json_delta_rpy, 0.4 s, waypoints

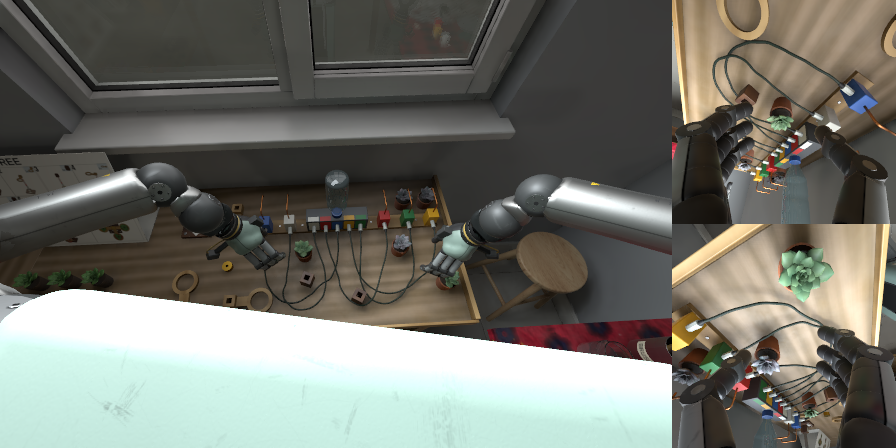R 426 -230 883, 4 25 -97, -98 18 0, 76, tips 0 -47 145, 23 46 147, 0 46 147, -23 46 147. L 381 223 918, 17 -29 -94, 82 57 -3, 71, tips 0 45 145, 23 -43 147, 0 -44 146, -23 -43 147. Base. Camera 119 8 1556, 48 6 -88, 12 -99 0

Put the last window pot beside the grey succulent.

{"right": {"position": {"x": -37.0, "y": -53.2, "z": -19.3}, "rotation": {"roll": 0.0, "pitch": 0.4, "yaw": 4.7}, "grip": 0.61, "thumb": {"thumb_x": 0.0, "thumb_y": -0.7, "thumb_z": 0.0}, "index": {"index_x": 0.0, "index_y": 0.4, "index_z": 0.0}, "middle": {"middle_x": 0.0, "middle_y": 0.4, "middle_z": 0.0}, "ring": {"ring_x": 0.0, "ring_y": 0.4, "ring_z": 0.0}}, "left": {"position": {"x": -36.8, "y": 67.4, "z": 15.2}, "rotation": {"roll": -4.8, "pitch": -0.8, "yaw": 14.6}, "grip": 0.56, "thumb": {"thumb_x": 0.0, "thumb_y": 0.2, "thumb_z": 0.0}, "index": {"index_x": 0.0, "index_y": -0.3, "index_z": 0.0}, "middle": {"middle_x": 0.0, "middle_y": 0.3, "middle_z": 0.0}, "ring": {"ring_x": 0.0, "ring_y": -0.1, "ring_z": 0.0}}}
